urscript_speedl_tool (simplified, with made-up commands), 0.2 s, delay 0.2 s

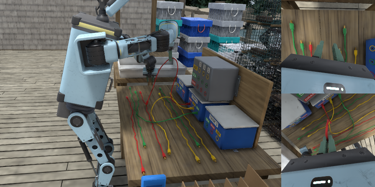R 209 375 1514, 10 99 -3, -15 -1 -99, 5. L 97 626 1800, 6 88 46, 99 -1 -12, 30. Base. Camera 738, 1 38 92, 100 -3 0

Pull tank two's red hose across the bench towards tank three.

right: speedl(in_tool([0.007, 0.001, -0.001, 0.00, 0.00, 0.00]), a=5)
right: rq_move(254)
left: speedl(in_tool([0.000, 0.000, 0.000, 0.00, 0.00, 0.00]), a=5)
left: rq_move(186)
set_base([0.000, 0.000, 0.00])
